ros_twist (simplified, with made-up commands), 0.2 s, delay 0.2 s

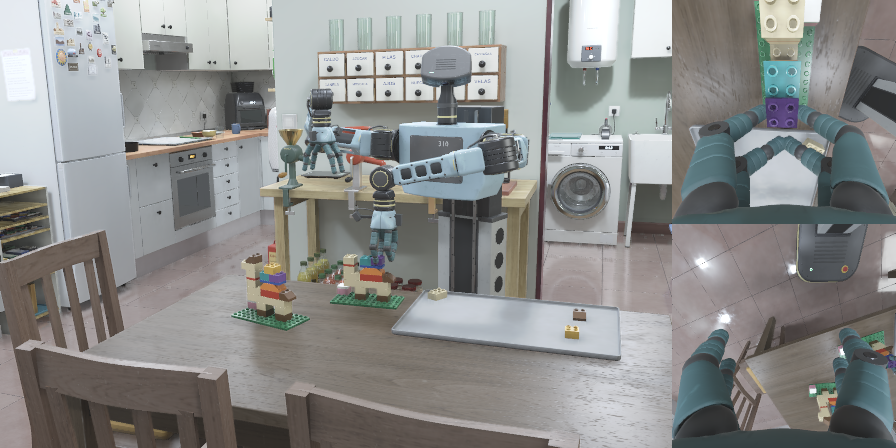R 292 -319 334, 0 0 -100, 0 100 0, 112, tips 19 -66 131, 19 66 131, -19 66 131, -19 -66 131. L 465 68 130, 3 2 -100, -93 -38 -3, 24, tips 19 18 130, 19 -22 131, -19 -4 125, -19 5 126. Camera 1879 1183 609, -72 -66 -21, -67 74 -2

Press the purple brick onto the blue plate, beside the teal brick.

right_twist: {linear: {x: 0.000, y: 0.000, z: 0.000}, angular: {x: 0.00, y: 0.00, z: 0.00}}
right_gripper: {position: 0.112}
right_thumb: {thumb_x: 0.000, thumb_y: 0.000, thumb_z: 0.000}
right_index: {index_x: 0.000, index_y: 0.000, index_z: 0.000}
right_middle: {middle_x: 0.000, middle_y: 0.000, middle_z: 0.000}
right_ring: {ring_x: 0.000, ring_y: 0.000, ring_z: 0.000}
left_twist: {linear: {x: -0.001, y: 0.001, z: -0.014}, angular: {x: 0.04, y: -0.03, z: 0.00}}
left_gripper: {position: 0.010}
left_thumb: {thumb_x: 0.000, thumb_y: 0.000, thumb_z: 0.000}
left_index: {index_x: 0.000, index_y: 0.000, index_z: 0.000}
left_middle: {middle_x: 0.000, middle_y: 0.000, middle_z: 0.000}
left_ring: {ring_x: 0.000, ring_y: 0.000, ring_z: 0.000}
